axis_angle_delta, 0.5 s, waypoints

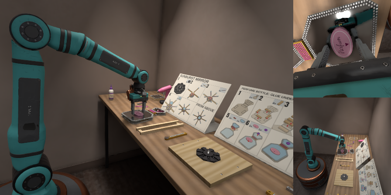R 635 10 40, 0 0 -100, -100 3 0, 68. Base. Camera 68 -783 408, 60 76 -27, 79 -61 6

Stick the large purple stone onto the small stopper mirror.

position: 6.0 6.8 6.6; rotation: 0.00 0.00 1.00 10.9; gripper: 5.6
base: 0.0 0.0 0.0
